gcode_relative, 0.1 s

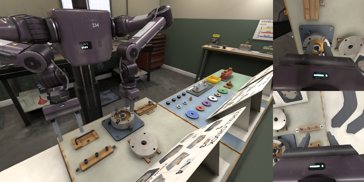R 450 -249 1002, 47 -3 -88, -7 -100 0, 60. L 411 42 961, 0 0 -100, 100 -7 0, 34. Base. Camera 859 -283 1375, -67 55 -49, 63 77 1

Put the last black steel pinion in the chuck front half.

T2 G91 G1 X-4.8 Y21.7 Z-0.3 A-0.1 B0.1 C-8.1 S34.1
